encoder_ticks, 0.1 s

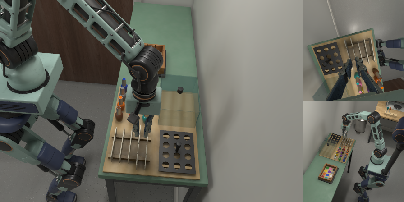R joints 27 24 4 100 -2 56 67, 475 -199 125, 0 0 -100, -100 0 0, 16. Torso joints 334. Camera 482 -634 779, 2 65 -76, 100 5 7
2354,2322,2089,3187,2025,2682,2815,16,334

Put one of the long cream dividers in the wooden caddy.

2373,2327,2114,3193,2011,2670,2824,16,334
